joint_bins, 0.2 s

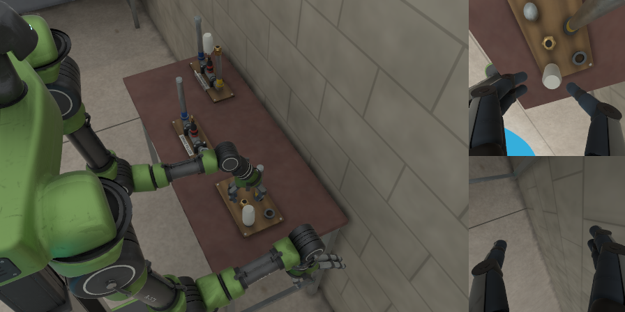R joints 0 8 92 0 -106 9, 582 -236 947, 55 -11 -83, 82 -13 56, 126, tips 0 -75 146, 12 74 147, -12 74 147. L joints -11 2 94 12 -60 160, 520 125 907, -4 3 -100, 88 -47 -5, 61, tips 0 40 145, 12 -38 147, -12 -39 147. Torso joints 771. Base. Camera 154 -594 2129, 26 58 -78, 90 -43 -1

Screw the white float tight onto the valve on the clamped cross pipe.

128 128 128 128 128 128 255 128 128 128 128 128 128 128 128 128 125 129 123 128 132 128 124 128 128 128 128 128 128 128 128 128 128 128 128 128
